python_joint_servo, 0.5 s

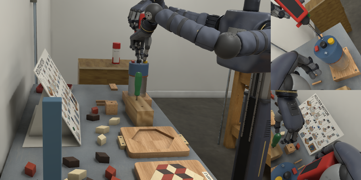R joints 101 58 -71 113 86 -83 35, 509 -210 366, 0 1 -100, 93 37 1, 34, tips 23 22 124, 19 72 125, 3 70 125, -12 67 121, -28 67 109. L joints 84 14 -69 73 98 -76 -32, 561 -57 257, 0 0 -100, -1 100 0, 29, tips 15 -25 125, 24 -69 126, 6 -69 126, -10 -40 66, -21 -39 60. Torso joints 747. Base. Camera 1147 1190 509, -40 -87 -28, -92 39 7
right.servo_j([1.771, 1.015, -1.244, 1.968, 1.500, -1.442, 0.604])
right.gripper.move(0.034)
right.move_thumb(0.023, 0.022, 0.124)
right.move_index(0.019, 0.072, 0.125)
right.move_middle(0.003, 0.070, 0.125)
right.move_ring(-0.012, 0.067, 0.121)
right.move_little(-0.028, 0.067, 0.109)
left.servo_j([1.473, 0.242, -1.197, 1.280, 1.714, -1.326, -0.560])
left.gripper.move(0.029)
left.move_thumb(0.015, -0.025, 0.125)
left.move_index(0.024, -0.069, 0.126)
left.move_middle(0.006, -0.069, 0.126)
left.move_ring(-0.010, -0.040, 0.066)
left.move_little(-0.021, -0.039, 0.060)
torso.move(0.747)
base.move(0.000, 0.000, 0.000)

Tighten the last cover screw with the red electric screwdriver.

right.servo_j([1.772, 1.015, -1.244, 1.970, 1.501, -1.445, 0.606])
right.gripper.move(0.019)
right.move_thumb(0.021, 0.062, 0.108)
right.move_index(0.020, 0.048, 0.118)
right.move_middle(0.004, 0.057, 0.121)
right.move_ring(-0.012, 0.063, 0.120)
right.move_little(-0.028, 0.066, 0.109)
left.servo_j([1.473, 0.243, -1.196, 1.283, 1.714, -1.326, -0.558])
left.move_thumb(0.015, -0.025, 0.124)
